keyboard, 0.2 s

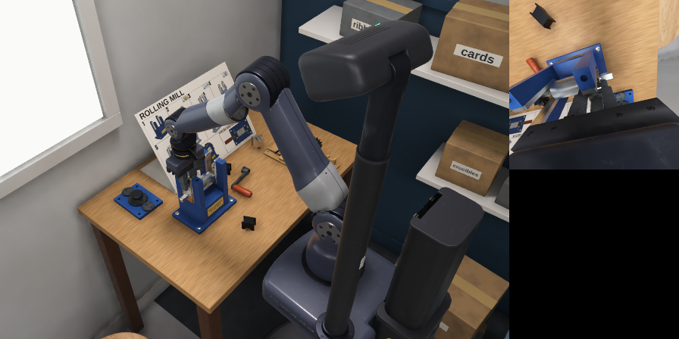R -198 1009 1021, 0 100 0, -63 0 -78, 27. Base. Camera 1171, 0 68 73, 100 0 0

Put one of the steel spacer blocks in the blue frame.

> f1 z10
